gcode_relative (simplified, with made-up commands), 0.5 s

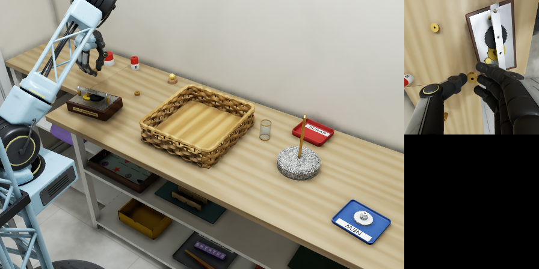R 728 283 947, 0 1 -100, -96 27 1, 21, tips 0 -22 175, 30 17 177, 0 22 178, -30 17 177. Base. Camera -546 -991 1887, 69 40 -60, 49 -87 -2

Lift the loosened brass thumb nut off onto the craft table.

G91 G1 X40.3 Y-10.0 Z-8.8 A-0.1 B0.0 C-53.7 S5.8
M100 (middle) 0.0 -0.9 -0.3
